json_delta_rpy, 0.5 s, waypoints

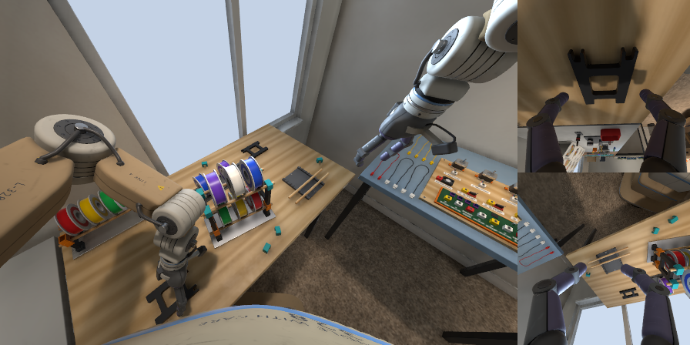R 417 -271 1106, 17 0 -99, -28 96 -5, 52, tips 0 -34 146, 0 34 147. L 171 253 821, -29 31 -91, -72 -70 0, 109, tips 0 64 146, 0 -62 147. Base. Camera 98 2 1400, 67 2 -74, 3 -100 0

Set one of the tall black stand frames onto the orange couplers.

{"right": {"position": {"x": 0.1, "y": -0.2, "z": -0.1}, "thumb": {"thumb_x": 0.0, "thumb_y": 0.3, "thumb_z": 0.2}, "index": {"index_x": 0.0, "index_y": 0.4, "index_z": 0.1}}, "left": {"position": {"x": -0.3, "y": 1.6, "z": -23.8}, "grip": 0.75, "thumb": {"thumb_x": 0.0, "thumb_y": -6.6, "thumb_z": 0.0}, "index": {"index_x": 0.0, "index_y": 10.3, "index_z": -0.1}}, "base": {"forward": -0.1, "left": 0.1, "turn_left": 0.0}}
